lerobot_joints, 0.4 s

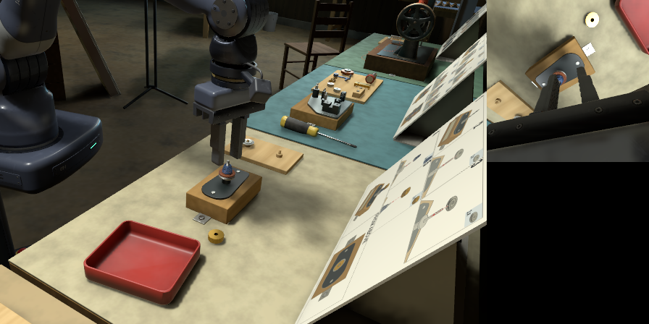R joints 15 39 66 0 74 -162, 569 -132 113, 1 -1 -100, -54 -84 0, 30. Torso joints 437. Camera 702 -700 424, -16 86 -49, 97 23 9
{"j1.pos": 14.5, "j2.pos": 39.1, "j3.pos": 66.3, "j4.pos": -0.2, "j5.pos": 73.9, "j6.pos": -162.1, "grip.pos": 27, "t1.pos": 437.5}

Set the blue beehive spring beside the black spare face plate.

{"j1.pos": 11.4, "j2.pos": 38.9, "j3.pos": 70.6, "j4.pos": 0.2, "j5.pos": 70.0, "j6.pos": -162.3, "grip.pos": 27, "t1.pos": 437.4}
